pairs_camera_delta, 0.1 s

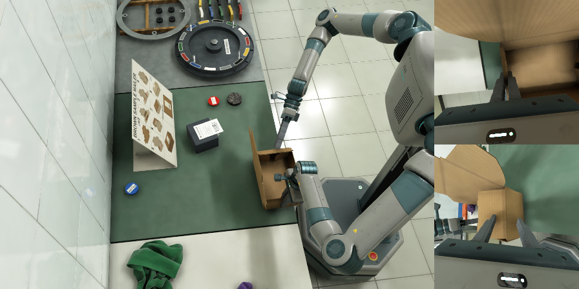R 259 4 1754, -31 94 9, 9 -6 99, 60. L 269 234 1659, -17 54 82, -14 -84 52, 8. Base. Camera 2399, 0 -53 -85

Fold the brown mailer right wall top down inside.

R: position x=-6 y=+9 z=-8 rotation rx=+2.9 ry=-5.4 rz=-10.7 grip=+1 | L: position x=+1 y=+4 z=+4 rotation rx=-0.4 ry=+0.4 rz=+0.4 grip=-8 | base forward=+0 left=+0 turn_left=+0.0
